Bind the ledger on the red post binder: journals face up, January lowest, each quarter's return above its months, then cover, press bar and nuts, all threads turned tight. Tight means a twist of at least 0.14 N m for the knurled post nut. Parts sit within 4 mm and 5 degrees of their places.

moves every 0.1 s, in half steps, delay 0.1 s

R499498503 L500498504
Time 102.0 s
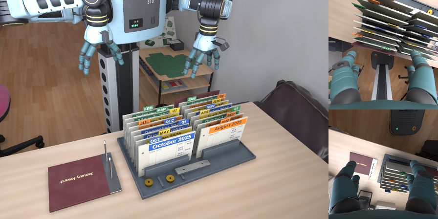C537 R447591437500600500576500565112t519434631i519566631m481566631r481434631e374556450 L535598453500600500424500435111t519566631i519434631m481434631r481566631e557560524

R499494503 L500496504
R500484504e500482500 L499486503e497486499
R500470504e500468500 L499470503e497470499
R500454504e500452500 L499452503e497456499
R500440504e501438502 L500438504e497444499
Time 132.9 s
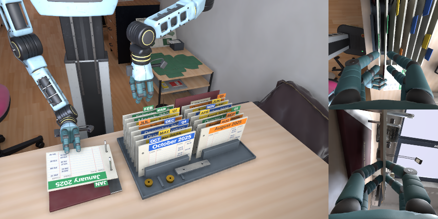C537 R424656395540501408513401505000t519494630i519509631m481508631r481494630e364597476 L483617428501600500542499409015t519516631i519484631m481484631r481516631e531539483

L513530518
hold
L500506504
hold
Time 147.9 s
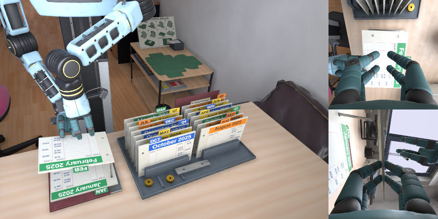C537 R424640397538488408508402516000t519492629i519506631m481507630r481492630e356598484 L442623386508600504541500409015t519516631i519485631m481484631r481516631e477542445

R504522503
R501526502
R501520502
R501512502
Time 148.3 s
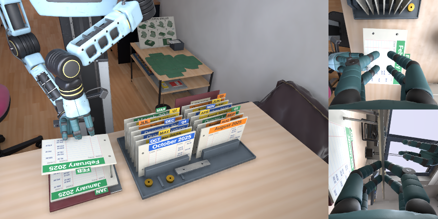C537 R425643397539487409507402517000t519492630i519506631m481507630r481492630e360598481 L442623386508600504541500409015t519516631i519485631m481484631r481516631e477542445

hold
hold
hold
hold
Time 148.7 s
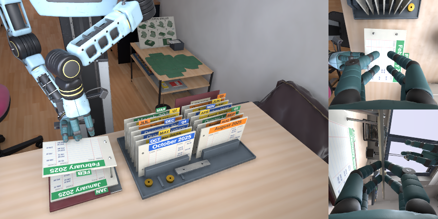C537 R425645397539487409507402517000t519492630i519506631m481507630r481492630e361598480 L442623386508600504541500409015t519516631i519485631m481484631r481516631e477542445

R499502503500500500500 L502472504
R499506503503500501500 L505450506
R499516503 L523444520498500501500
R501524502505500502500 L547456539
R502532504505502502500 L583474567499500503500
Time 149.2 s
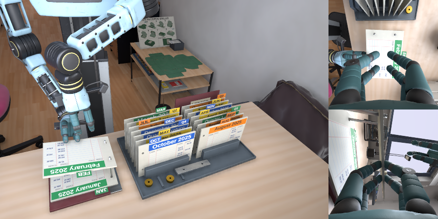C537 R425646397539488408507402516000t519492630i519506631m481507630r481492630e361598480 L443617387508600503541500409015t519516631i519485631m481484631r481516631e481539445

R502536504508502503500 L614488592498498505500
R502538504508502503500 L638496609499498507500
R502536504508500503500 L648498620499498507500
R502530504506500504500 L652498625501498506500
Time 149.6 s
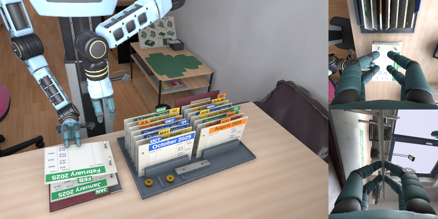C537 R425652397538492408509401512000t519492630i519506631m481507630r481492630e366597477 L459614399506600501541499409015t519516631i519485631m481484631r481516631e504533452

R502524504506500504500 L651500628501498506500e631482637
R501514502 L647508623501498506500e610488647
L636518615500500504500e586496645
L609532594500500504500
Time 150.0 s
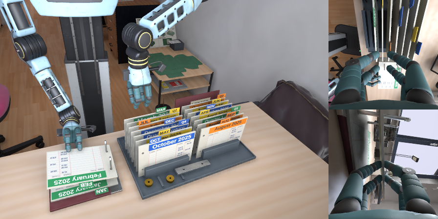C537 R425657397538496407511401509000t519492630i519506631m481507630r481492630e369596474 L484614419502600500542499409015t519516631i519485631m481484631r481516631e527530474

R498500501 L580542571
L547542542
L521534521
L506520508
